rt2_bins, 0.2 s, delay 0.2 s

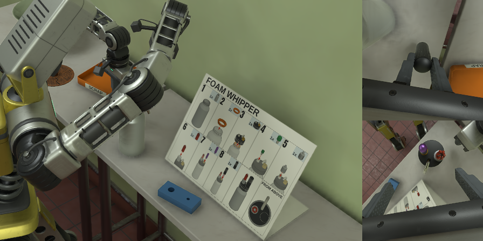R 397 59 296, -29 6 -96, 17 98 0, 110. L 342 219 126, 0 0 -100, -34 94 0, 28. Base. Camera -15 -1306 1262, 28 74 -62, 95 -31 5

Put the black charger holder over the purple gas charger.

0 140 125 128 132 143 103 0 128 118 155 128 128 155 208 128 128 128
